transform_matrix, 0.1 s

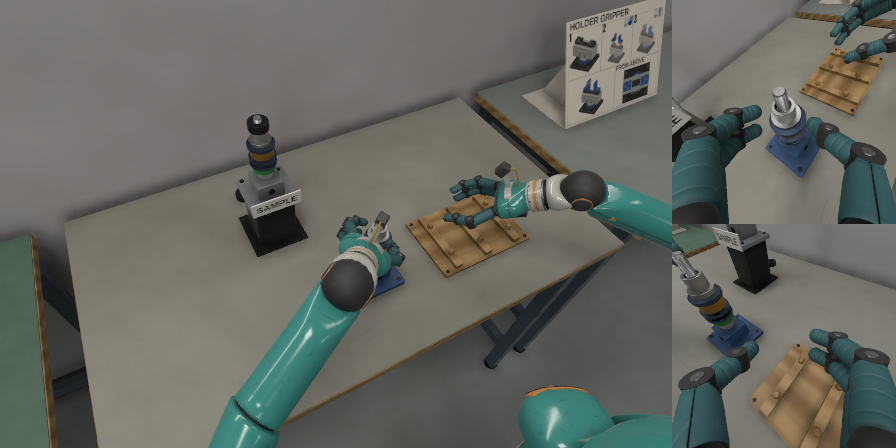R 570 -184 154, 64 54 -55, 64 -77 0, 54, tips 0 -36 145, 12 35 147, -12 35 147. L 555 24 183, 58 -59 -57, -79 -57 -21, 48, tips 0 33 145, 12 -32 146, -12 -32 146. Base. Camera 168 324 824, 54 -30 -78, -46 -89 3
right matrix: 0.422 0.644 0.638 0.570 0.354 -0.765 0.538 -0.184 0.834 -0.001 -0.551 0.154; gripper: 0.054; thumb: 0.000 -0.036 0.145; index: 0.012 0.035 0.147; middle: -0.012 0.035 0.147
left matrix: 0.197 -0.793 0.577 0.555 -0.571 -0.571 -0.590 0.024 0.797 -0.213 -0.565 0.183; gripper: 0.048; thumb: 0.000 0.033 0.145; index: 0.012 -0.032 0.146; middle: -0.012 -0.032 0.146
base: 0.000 0.000 0.000

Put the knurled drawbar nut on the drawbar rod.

right matrix: 0.423 0.644 0.638 0.569 0.355 -0.765 0.537 -0.184 0.834 -0.001 -0.552 0.154; thumb: 0.000 -0.037 0.146; middle: -0.012 0.034 0.147
left matrix: 0.192 -0.798 0.572 0.543 -0.573 -0.564 -0.595 0.065 0.797 -0.213 -0.565 0.180; gripper: 0.054; thumb: 0.000 0.036 0.145; index: 0.012 -0.035 0.146; middle: -0.012 -0.035 0.146
